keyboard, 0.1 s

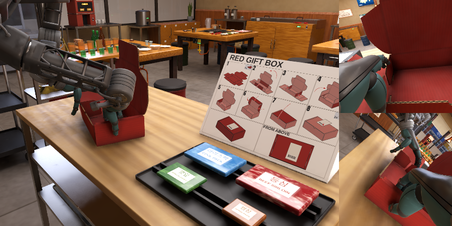R -183 397 853, 5 99 16, -48 -12 87, 13, tips 16 36 125, 24 65 125, 7 64 125, -10 44 55. L -300 391 1038, 38 90 -21, -71 14 -70, 96, tips -28 13 107, 21 -130 107, 4 -130 108, -13 -130 105. Base. Camera 1262, 0 37 93, 100 1 0

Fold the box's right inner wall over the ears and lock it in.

R> f1 w1 k3 l1 x13
